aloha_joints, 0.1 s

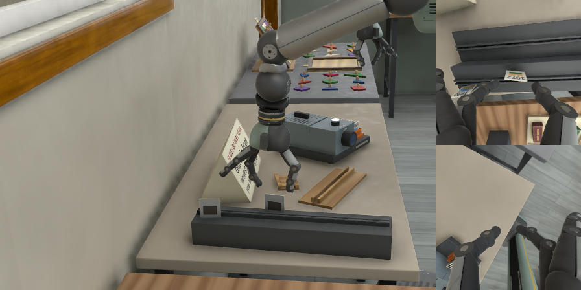R joints 101 84 -118 126 -76 -9 -95, 350 -410 193, 0 0 -100, -72 -70 0, 27, tips 0 -23 145, 23 99 132, 0 21 147, -23 103 129. L joints 98 96 -122 91 -62 -1 88, 344 632 138, 7 0 -100, -100 -4 -7, 57, tips 0 51 145, 23 -103 128, 0 -23 146, -23 -103 128. Torso joints 843. Base. Camera -139 1845 702, 42 -84 -34, -90 -43 -6
[1.718, 1.671, -2.124, 1.594, -1.089, -0.023, 1.532, 0.45, 0.000, 0.051, 0.145, 0.023, -0.103, 0.128, 0.000, -0.023, 0.146, -0.023, -0.103, 0.128, 1.768, 1.475, -2.058, 2.194, -1.318, -0.155, -1.649, 0.21, 0.000, -0.023, 0.145, 0.023, 0.099, 0.132, 0.000, 0.021, 0.147, -0.023, 0.103, 0.129, 0.843, 0.000, 0.000, 0.000]

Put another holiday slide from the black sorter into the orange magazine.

[1.692, 1.650, -2.151, 1.580, -1.038, -0.014, 1.548, 0.45, 0.000, 0.051, 0.145, 0.023, -0.104, 0.128, 0.000, -0.023, 0.146, -0.023, -0.104, 0.128, 1.768, 1.474, -2.058, 2.194, -1.318, -0.155, -1.649, 0.21, 0.000, -0.023, 0.145, 0.023, 0.102, 0.130, 0.000, 0.021, 0.147, -0.023, 0.103, 0.129, 0.843, 0.000, 0.000, 0.000]
